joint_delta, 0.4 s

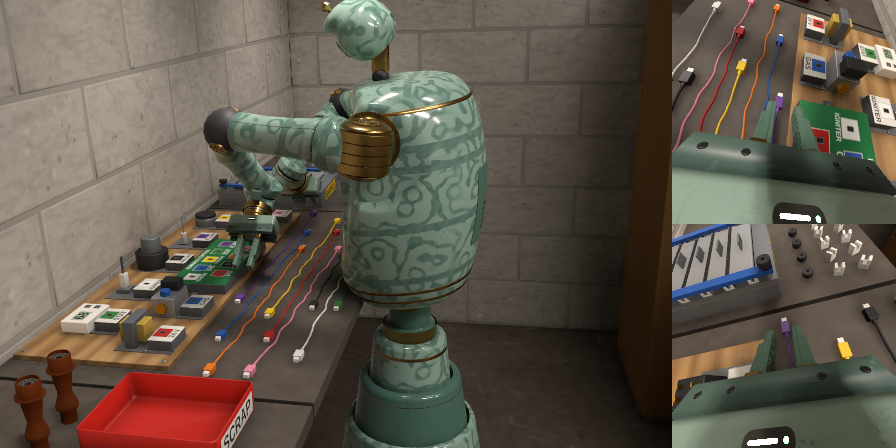R joints 92 59 -122 123 114 -151 45, 343 -440 68, -4 -81 -59, -100 4 1, 23. L joints 103 -13 -130 91 149 -127 50, 363 99 70, 2 80 -59, 100 -2 1, 23. Torso joints 362. Base. Camera -165 1532 641, 20 -93 -31, -98 -20 -4

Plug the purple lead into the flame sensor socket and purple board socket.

R448479507468454522497500 L440503504466480458531500 B500500500
